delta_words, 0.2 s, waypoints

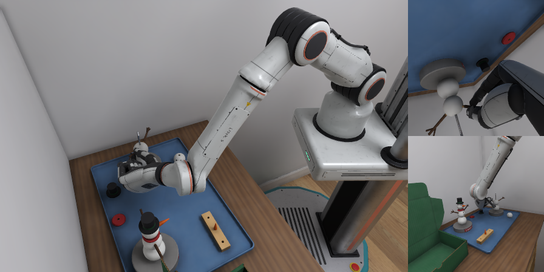R -217 680 652, -46 4 89, -62 70 -36, 0, tips 22 53 176, 23 76 178, 9 64 89, -14 61 80, -31 59 72. Base. Camera 814, 1 67 74, 100 -1 0

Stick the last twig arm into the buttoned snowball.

R right 2 away 1 ccw 2 open 1t502510497i502490497m500499500r500500499l501500501 B500500500
